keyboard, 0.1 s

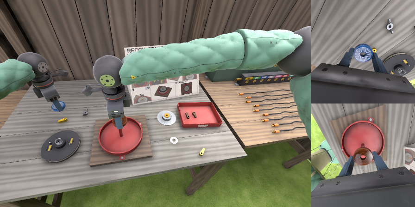R -113 424 334, 0 100 0, -19 0 98, 55. L -431 489 458, -1 100 1, 67 1 -75, 54. Base. Camera 560, 4 70 71, 100 -6 0

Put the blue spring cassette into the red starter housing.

R> d21 r5 w8 x10 L> d25 r5 s9 x10
